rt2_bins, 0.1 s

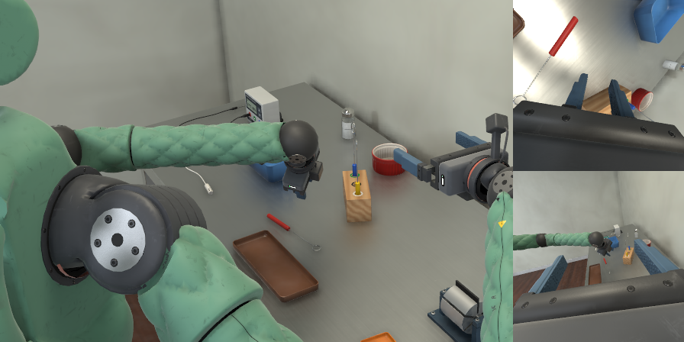R 537 -511 420, 66 74 -7, 74 -67 -4, 110. L 875 -151 97, 52 16 -84, 85 -7 52, 35. Camera -671 -771 1090, 79 37 -49, 39 -92 -8

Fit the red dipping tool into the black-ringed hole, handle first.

0 128 128 128 128 128 128 0 123 130 127 141 130 122 173
